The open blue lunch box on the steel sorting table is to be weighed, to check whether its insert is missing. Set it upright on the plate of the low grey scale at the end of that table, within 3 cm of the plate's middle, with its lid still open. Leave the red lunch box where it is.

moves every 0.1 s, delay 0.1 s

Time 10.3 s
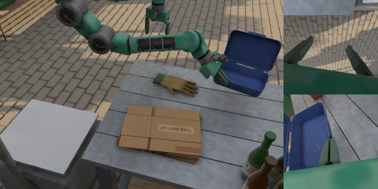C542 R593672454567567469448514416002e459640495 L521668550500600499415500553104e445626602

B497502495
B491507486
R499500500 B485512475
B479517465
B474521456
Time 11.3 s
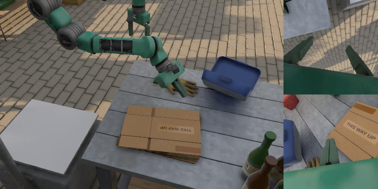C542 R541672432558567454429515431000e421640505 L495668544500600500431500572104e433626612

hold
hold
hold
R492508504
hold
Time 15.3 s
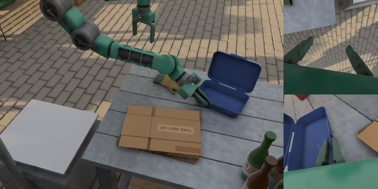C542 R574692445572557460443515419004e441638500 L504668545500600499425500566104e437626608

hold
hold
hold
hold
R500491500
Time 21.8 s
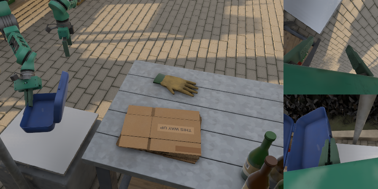C542 R374708455513557419401515495002e315668583 L403689550499600500490500600104e397647641

R481539531500505499500
R480541532500505500500 L500500500
R480540532500505500500
R481540531500505500500
R481540530500505499500
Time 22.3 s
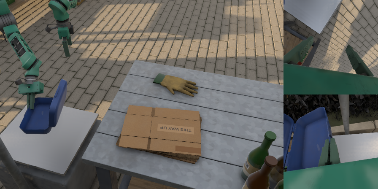C542 R363730471505558418401515505002e306670596 L403689550499600500490500600104e397647641

R481541531499505499500
R481541531499505500500
R482542531500505500500
R483542529500505499500
R483543528500504499500
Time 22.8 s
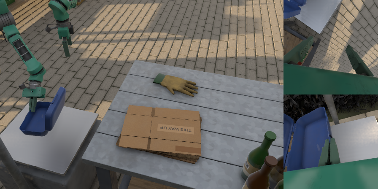C542 R352754489496557418402515515002e300671603 L403689549500600500490500600104e397647641

R485543525500503499500
R488545521
R492544515
R495539509
R498532505
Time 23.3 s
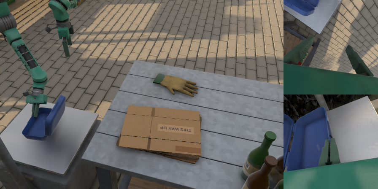C542 R346775499494557418403515517002e303672599 L403689550500600500490500600104e397647641

R499524502
R500517501
R499513500
R500510500
R500506500
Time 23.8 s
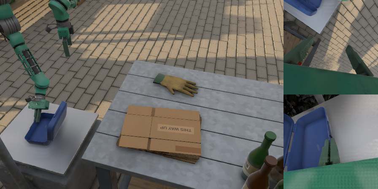C542 R346786500494557418403515517002e312672590 L403689550500600500490500600104e397647641

hold
hold
hold
R500503501500500500512
hold
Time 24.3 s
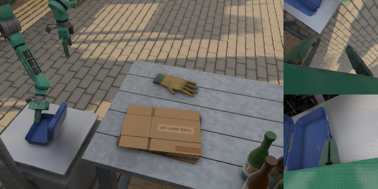C542 R346787500494557418403515517002e314671589 L403689549499600500490500600104e397647641

hold
hold
hold
R499499500
R500496504500500500540
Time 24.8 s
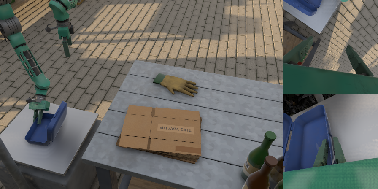C542 R346788500494557418403515517018e314671588 L403689549500600500490500600104e397647641

R501491511500500500540
R501484520500500500540
R500476528500500500540
R501468531500500500540
R502462531500500500540
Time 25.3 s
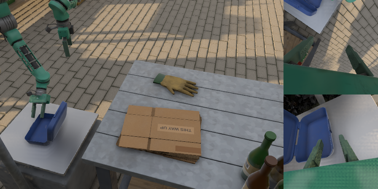C542 R347779509494558418403515518053e304672598 L403689549499600500490500600104e397647641

R502460527499500500540
R502460524499500500538
R502466519
R502475513
R501485507
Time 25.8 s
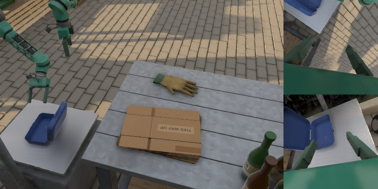C542 R348760522494557418403515517098e284667607 L403689549499600500490500600104e397647641

hold
hold
hold
hold
hold
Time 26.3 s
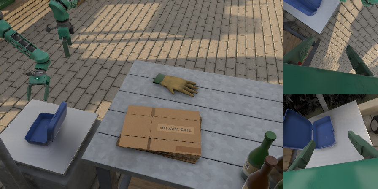C542 R348757523494557418403515517104e281666607 L403689549500600500490500600104e397647641

hold
hold
hold
hold
hold
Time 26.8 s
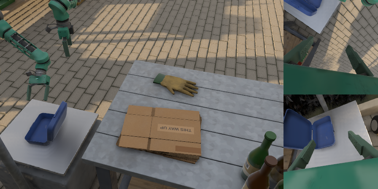C542 R348757523494557418403515517104e281666607 L403689549500600500490500600104e397647641

done
